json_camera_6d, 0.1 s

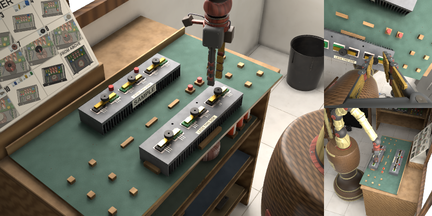R 148 -95 1238, 3 75 66, 34 -63 70, 29. Base. Camera 890, -2 -74 -67
{"arm": {"position": [0.148, -0.095, 1.238], "rotation": [-0.941, -0.205, 0.270, 0.337, -0.632, 0.698], "gripper": 0.029}, "base": [0.000, 0.000, 0.000]}

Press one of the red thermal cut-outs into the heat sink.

{"arm": {"position": [0.117, -0.111, 1.274], "rotation": [-0.941, -0.205, 0.269, 0.337, -0.631, 0.698], "gripper": 0.022}, "base": [0.000, 0.000, 0.000]}
